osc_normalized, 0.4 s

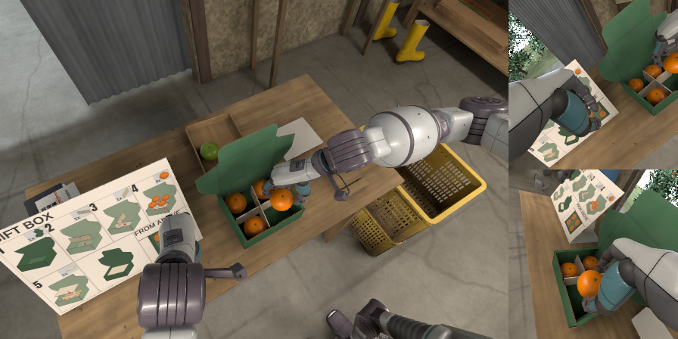R 531 6 140, -7 8 -99, 81 58 -1, 38, tips 21 20 153, 21 101 154, 9 56 78. L 555 295 241, 1 -1 -100, -93 36 -1, 14, tips 22 -41 153, 30 -75 154, 6 -75 155. Base. Camera 353 322 910, 34 -35 -87, -66 -75 5

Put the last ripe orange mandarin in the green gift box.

[-0.002, 0.008, -0.043, -0.018, 0.009, 0.040, 0.62, 0.000, 0.000, 0.000, 0.000, 0.000, 0.000, 0.000, 0.000, 0.000, 0.000, 0.000, 0.000, 0.000, 0.000, 0.000, 0.76, 0.000, 0.000, 0.000, 0.000, 0.000, 0.000, 0.000, 0.000, 0.000, 0.000, 0.000, 0.000]
